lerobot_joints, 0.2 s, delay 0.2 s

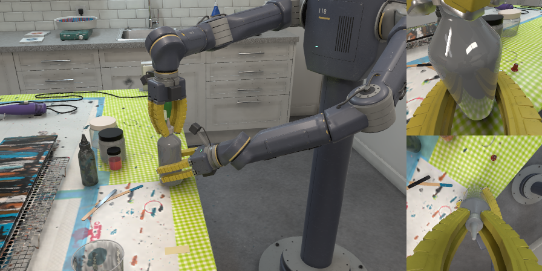R joints 83 0 -69 35 -151 118 85, 786 -47 161, 0 0 -100, -100 3 0, 16. L joints 71 19 -99 65 -21 9 -87, 792 -57 44, 50 -78 -38, -84 -54 0, 65. Camera 1333 784 610, -57 -71 -42, -78 63 -1
{"right_j1.pos": 83.4, "right_j2.pos": -0.2, "right_j3.pos": -69.5, "right_j4.pos": 34.9, "right_j5.pos": -151.0, "right_j6.pos": 118.3, "right_j7.pos": 84.6, "right_grip.pos": 14, "left_j1.pos": 70.5, "left_j2.pos": 18.6, "left_j3.pos": -99.2, "left_j4.pos": 64.6, "left_j5.pos": -20.5, "left_j6.pos": 8.6, "left_j7.pos": -87.5, "left_grip.pos": 59}

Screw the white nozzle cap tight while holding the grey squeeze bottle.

{"right_j1.pos": 83.2, "right_j2.pos": -0.5, "right_j3.pos": -68.9, "right_j4.pos": 34.4, "right_j5.pos": -151.7, "right_j6.pos": 118.5, "right_j7.pos": 132.5, "right_grip.pos": 6, "left_j1.pos": 70.6, "left_j2.pos": 18.7, "left_j3.pos": -99.2, "left_j4.pos": 64.8, "left_j5.pos": -20.5, "left_j6.pos": 8.2, "left_j7.pos": -87.4, "left_grip.pos": 48}
